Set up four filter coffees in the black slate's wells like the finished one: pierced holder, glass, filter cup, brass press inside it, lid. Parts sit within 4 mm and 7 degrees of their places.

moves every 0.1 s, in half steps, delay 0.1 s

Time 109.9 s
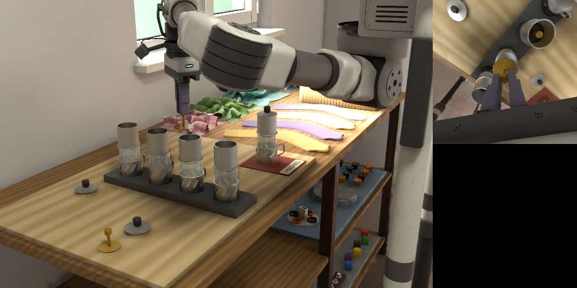C519 R478579527498600500465499594013e504533440

R513534506
R505532503
R502542501
R500554500
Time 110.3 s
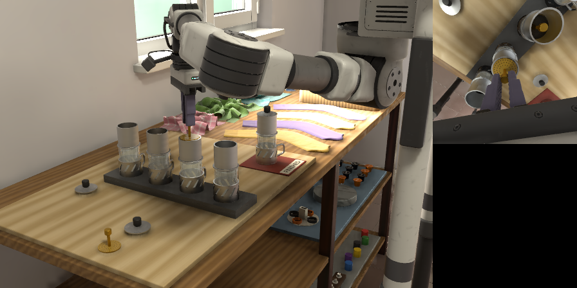C519 R481586528498600500465499594013e503536440

R500554500
R500542500500500500510
R501526498500500500504
R500510500
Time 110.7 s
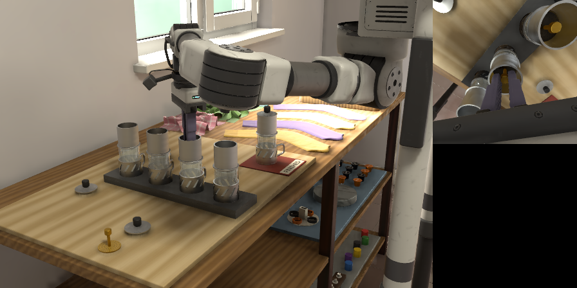C519 R481597528499600500465499594013e502540439

R500502500
hold
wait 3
R500484500
R499466497500500500515
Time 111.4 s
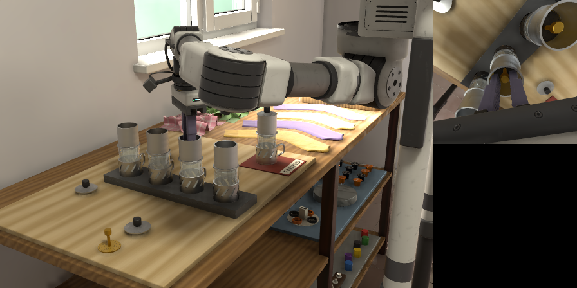C519 R481597528498600500465499594017e502541439

R491454487
R480454473
R459474445
R442502422
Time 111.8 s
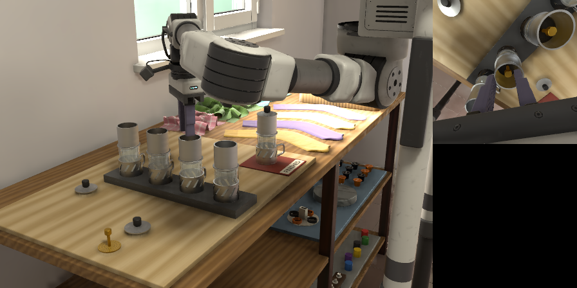C519 R479589525498600500465499594032e504538438

R428528404
R425542400
R426552399
R426554399
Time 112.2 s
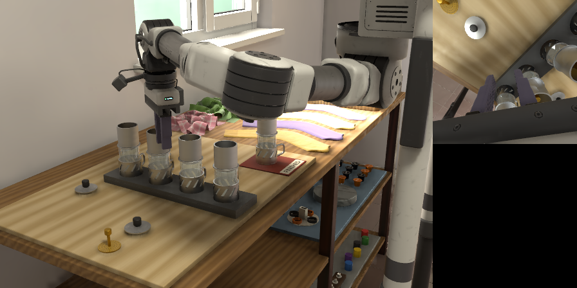C519 R466593507499600500465499594032e512542428

R425556400
R426556403
R431552408
R439546418
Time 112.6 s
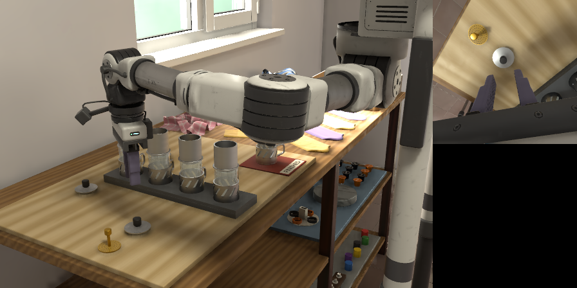C519 R451604486499600500465500594032e517549423

R456534439
R471524462
R484510482
hold
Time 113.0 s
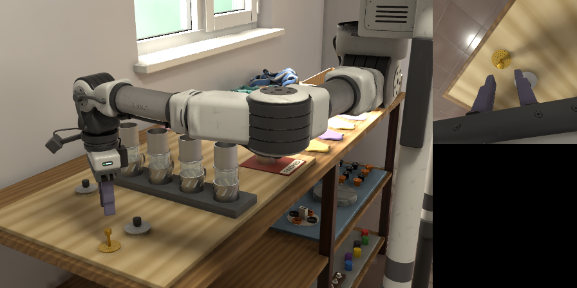C519 R442612472499600500465500594032e518553422

hold
hold
hold
R501520498
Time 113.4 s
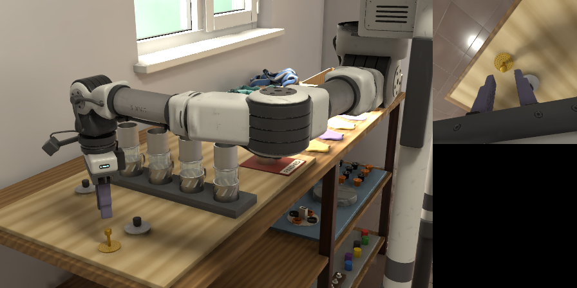C519 R441612471499600500465500594032e518553422

R502540496
R502552496
R501548498500500500478
R500532500
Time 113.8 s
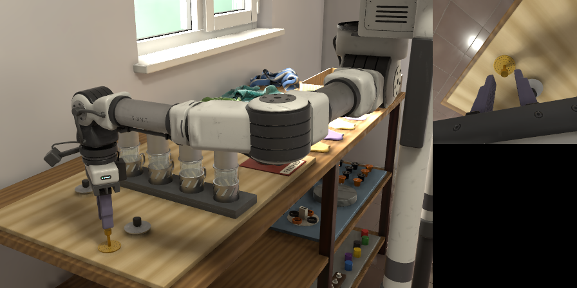C519 R441619471499600500465500594032e518556422

R500514500
hold
hold
R500500500500500500495
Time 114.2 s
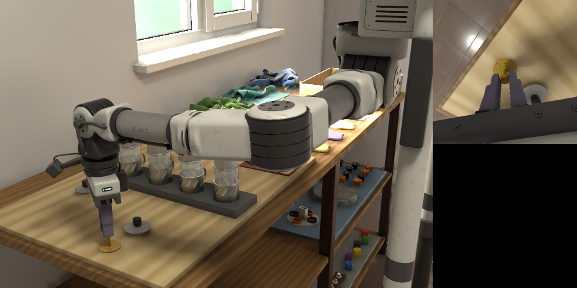C519 R441623470499600500465500594013e518559422

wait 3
R502484501
R506466505
R525444518
R545432532e514474489
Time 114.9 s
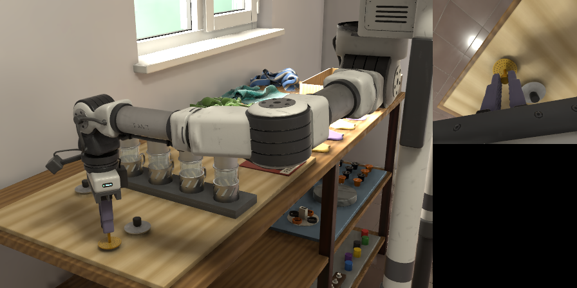C519 R442620471499600500465500594013e519557422

R568426548
R583428559
R591432565
R592434568
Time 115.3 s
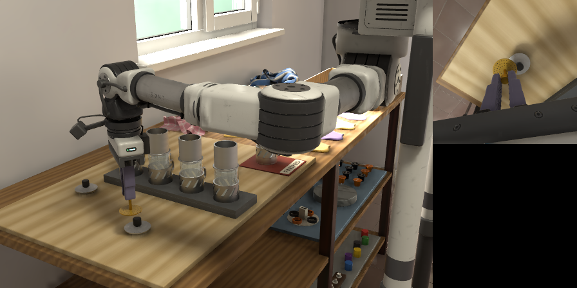C519 R454606480498600499465500594013e522550419

R594436569
R594438569
R595438570499500497500
R594440569
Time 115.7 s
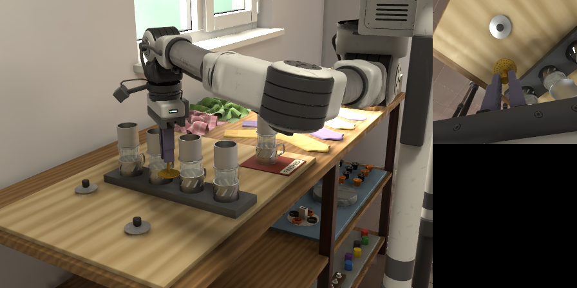C519 R473592494498600500465500594013e524542419

R587444563
R575450556
R555464542
R535476528
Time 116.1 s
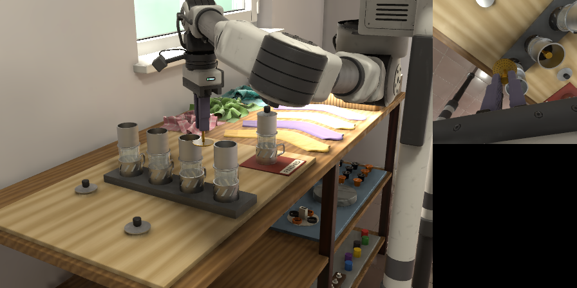C519 R490581508498600499465500594013e521534423

R517488515
hold
hold
hold
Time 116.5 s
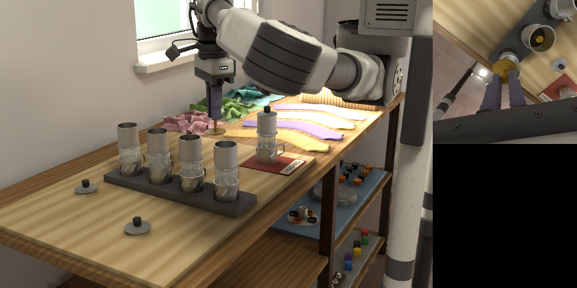C519 R495577511499600500465500594013e519531425

R514508507
R527516513
R529528514
R522534510502500501500
R513534506
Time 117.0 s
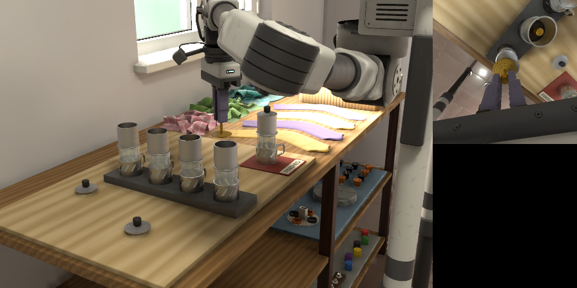C519 R499581513499600499465500594013e518532425

R505532503
R500540500
R500554500
R500554500
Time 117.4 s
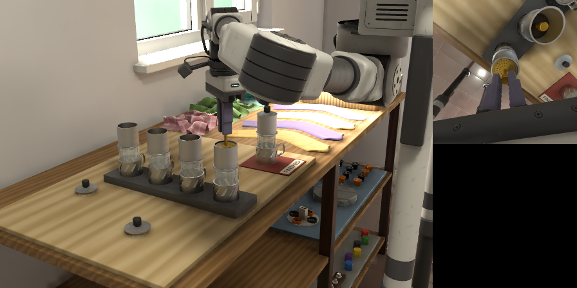C519 R501588514498600500465499594013e518535425

R500542500500500500510
R500524500500500500504
R500510500
R500502500
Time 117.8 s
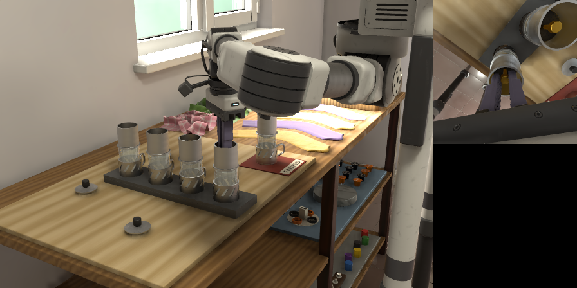C519 R501597514499600500465499594021e517539425

hold
hold
R500500500
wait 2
R500484500
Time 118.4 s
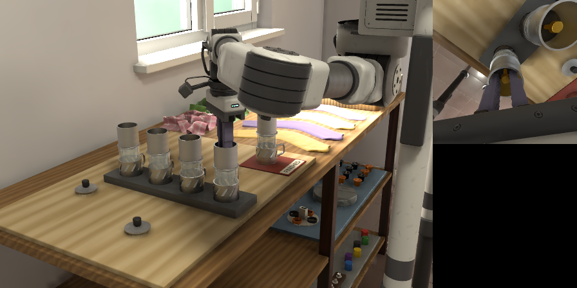C519 R501598514499600500465499594017e517539425

R499468502500500500518
R491452514
R483450532
R466464562
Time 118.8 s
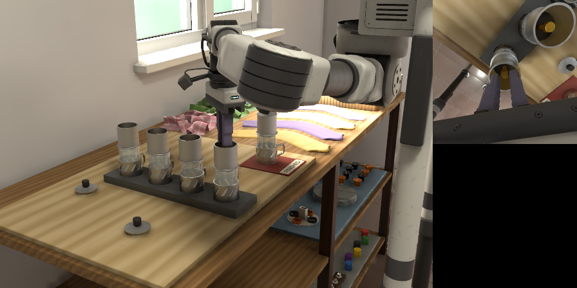C519 R500592515498600500465499594017e516537426

R454484589
R444502609
R441514616
R438524617
